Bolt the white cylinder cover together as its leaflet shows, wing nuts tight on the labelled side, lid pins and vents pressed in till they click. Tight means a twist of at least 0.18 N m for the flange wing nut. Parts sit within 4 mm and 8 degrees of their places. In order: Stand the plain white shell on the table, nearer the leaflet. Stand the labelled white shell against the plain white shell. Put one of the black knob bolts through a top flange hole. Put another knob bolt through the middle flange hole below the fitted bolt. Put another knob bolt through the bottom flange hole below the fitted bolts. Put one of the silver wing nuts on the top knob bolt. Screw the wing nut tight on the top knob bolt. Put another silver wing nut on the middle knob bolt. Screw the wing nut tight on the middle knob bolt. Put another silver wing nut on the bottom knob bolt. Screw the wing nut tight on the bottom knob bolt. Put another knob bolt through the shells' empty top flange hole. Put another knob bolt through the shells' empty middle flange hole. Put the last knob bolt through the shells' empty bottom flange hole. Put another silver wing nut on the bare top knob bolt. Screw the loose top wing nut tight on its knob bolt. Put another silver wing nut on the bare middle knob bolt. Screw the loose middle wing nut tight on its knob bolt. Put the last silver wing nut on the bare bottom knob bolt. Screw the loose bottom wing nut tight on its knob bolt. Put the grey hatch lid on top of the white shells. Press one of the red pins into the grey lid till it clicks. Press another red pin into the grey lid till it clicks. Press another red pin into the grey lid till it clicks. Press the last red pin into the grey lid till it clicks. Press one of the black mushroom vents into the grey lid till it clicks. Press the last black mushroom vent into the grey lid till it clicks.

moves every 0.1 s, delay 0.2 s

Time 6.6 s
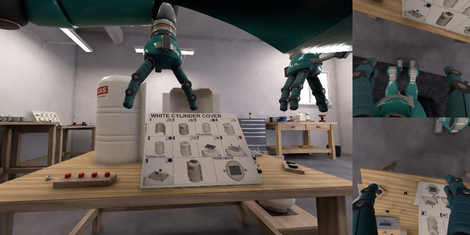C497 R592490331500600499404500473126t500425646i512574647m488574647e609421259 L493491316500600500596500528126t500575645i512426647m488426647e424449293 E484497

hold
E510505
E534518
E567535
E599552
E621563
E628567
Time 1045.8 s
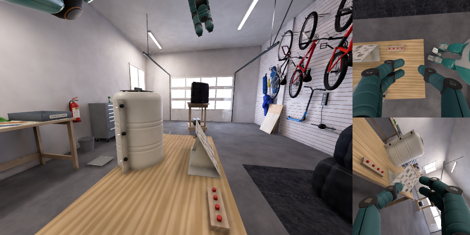C509 R612544298433499575528407525030t500476645i512523646m488523647e610514199 L514464314523597496473503404025t500522645i512479647m488480647e435445320 E534509

hold
R500501500 L501501500
R500507500e501506499 L501506501e503508504
R499516499499500501500e504514496 L501514502499500501500e507519509
R499523499e509521492 L501521503e510529513
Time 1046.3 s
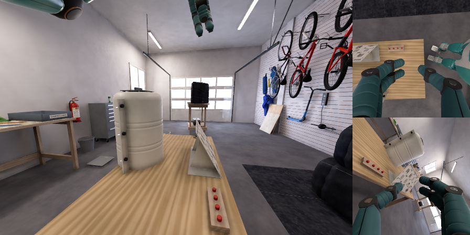C509 R612544298433499575528407524030t500476645i512523646m488523647e610514199 L514464314523597496473503404025t500522645i512479647m488480647e435445320 E534509

R501522500499500500500e511524491 L501522502499500500500e510533514
R501525500e509526493 L500524500e509534513
R501523500e508525495 L499523499e507531511
R500518500501500500500e507522495 L499520499e507527508
R500515500e507520495 L500517499e507523507
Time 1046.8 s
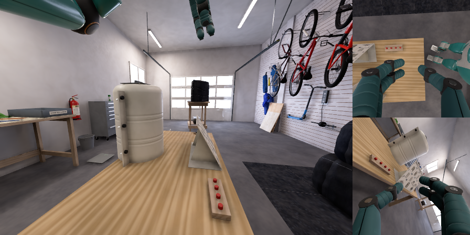C509 R613545299433501574529408527030t500476645i512523646m488523647e615513197 L515464316522597494473501404025t500522645i512479647m488480647e440448328 E534509

R500516500e506520496 L500516499e506522506
R500516500e506519496 L499516499e506522505
R501517501e505519497 L499518499e506523505
R501517501e504520498 L499518499e505523505
R500516500501500500500e504520497 L500517500e505521504
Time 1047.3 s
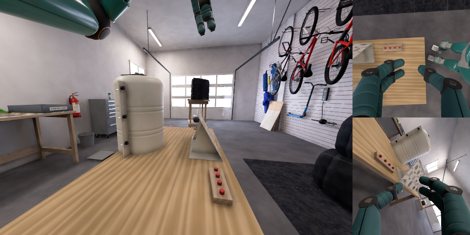C509 R614542300433500575529408526030t500476645i512523646m488523647e619512196 L516461317523597495473501404025t500522645i512479647m488480647e444449333 E534509

R500517500e504520497 L500517500501500500500e505521504
R500519500e503520498 L499519499e504523504
R500518500e503520499 L500519499e503522503
R500518501e502520499 L500519500e502520503
R501518501e502519499 L499518500e501519503
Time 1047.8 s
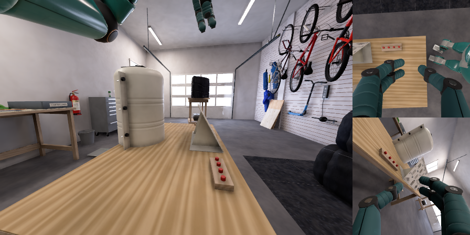C509 R615540302433500575529408525030t500476645i512523646m488523647e622511196 L516460318523597496473502404025t500522645i512479647m488480647e448449337 E534509

R501514500501500499500e503517498 L499515499e502518502
R500509500e503513497 L500510499501500499500e503514502
Re502506498
R500500500
hold
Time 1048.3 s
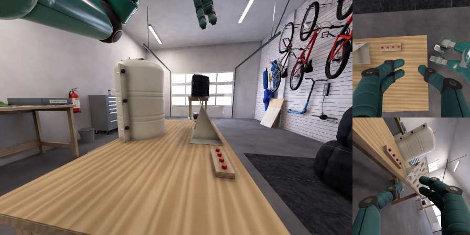C509 R615537303433500575528407525030t500476645i512523646m488523647e624511196 L517457318523597497473503404025t500522645i512479647m488480647e449449339 E534509

hold
hold
R495498503499498497500t500502500i500498500m500498500 L499505504499499500500e494502500
R490493506498497494500t500505499i500496499m500496499 L498511509498497500500e486501499
R482487511496495489500t500502500i500498500m500499500 L496518517497495500500e474503498
R475484515494492484500t500507498i500495499m500495499 L495525524496493499500e469503496
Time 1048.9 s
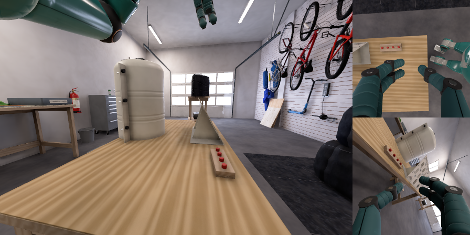C509 R614537303433501574526407525029t500476645i512523646m488522647e625510196 L517458319524597496474502404025t500522645i512479647m488480647e449450339 E534509

R467482520492489479500t500499501i500501501m500501501 L493532531495490499500e470511497
R460481523490487475500t500498501i500501501 L493537537494488500500e472514497
R458484524490487474500 L492540539495488500500e477515497
R458489524490487474500i500501500m500501500 L492539538496488500500
R456495525490486474500 L492540538496487501500
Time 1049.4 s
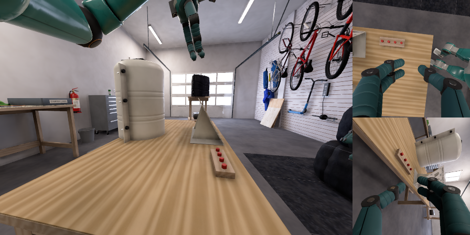C509 R599529312427533559489408538024t500479645i512520647m488520647e630494205 L514473333525597491489494401025t500522645i512479647m488480647e434454338 E534509

R457501525490487474500 L493539538497487502500
R457506526491487473500 L493540538499487503500
R456511525491487473500 L493540538499487504500
R455518525490487473500 L493540538499487505500
R457523524490487474500 L493539538500488505500
